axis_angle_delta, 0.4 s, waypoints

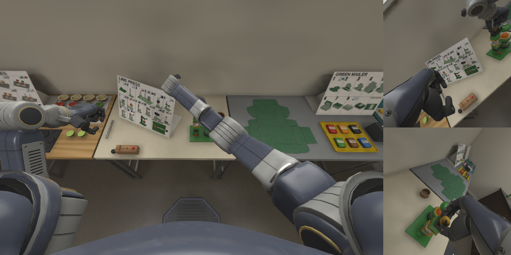R 580 -28 243, 0 0 -100, 15 -99 0, 21, tips 16 27 124, 23 63 125, 6 63 124, -10 43 56, -22 42 51. L 401 358 382, 0 0 -100, -98 17 0, 12, tips 17 -28 106, 17 -66 108, 6 -43 74, -10 -41 66, -22 -39 60. Base. Head 0 58. Camera 102 3 847, 53 0 -85, 0 -100 0

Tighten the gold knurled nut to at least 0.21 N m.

right position: 0.2 -0.1 0.0; rotation: 0.00 0.01 1.00 28.9; gripper: 2.8; thumb: 0.0 -0.3 -0.1; index: 0.0 0.4 0.0; middle: 0.0 0.5 0.0; ring: 0.0 0.0 0.0; little: 0.1 -0.1 0.0
left position: 0.0 0.0 0.0; gripper: 1.2; thumb: 0.0 0.0 0.0; index: 0.0 0.0 0.0; middle: 0.0 0.0 0.0; little: 0.0 0.0 0.0
base: 0.0 0.0 0.0
